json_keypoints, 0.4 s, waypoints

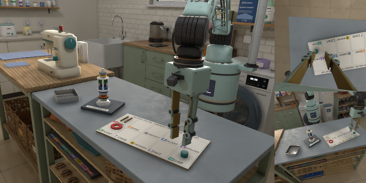R 949 420 80, 1 0 -100, -9 -100 0, 44. Camera 1530 843 477, -63 -70 -33, -75 66 3
{"arm": {"points": [948.0, 419.8, 199.7, 951.9, 451.8, 79.8, 946.0, 388.3, 79.6]}}

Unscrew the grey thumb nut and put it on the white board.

{"arm": {"points": [945.3, 328.2, 241.6, 962.7, 359.4, 121.6, 927.3, 296.9, 121.7]}}
